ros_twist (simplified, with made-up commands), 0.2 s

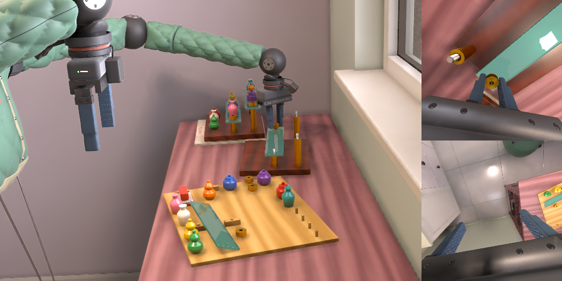R 524 -525 1180, 0 0 -100, 0 100 0, 110. L 846 546 845, 0 0 -100, -85 -53 0, 25. Base. Camera 755 -1461 1463, -6 95 -31, 100 4 -7

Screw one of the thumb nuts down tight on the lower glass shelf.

right_twist: {linear: {x: -0.002, y: 0.002, z: 0.002}, angular: {x: 0.00, y: 0.00, z: 0.00}}
right_gripper: {position: 0.110}
left_twist: {linear: {x: 0.000, y: 0.002, z: 0.001}, angular: {x: 0.00, y: 0.00, z: -2.03}}
left_gripper: {position: 0.007}
cmd_vel: {linear: {x: 0.000, y: 0.000}, angular: {z: 0.00}}
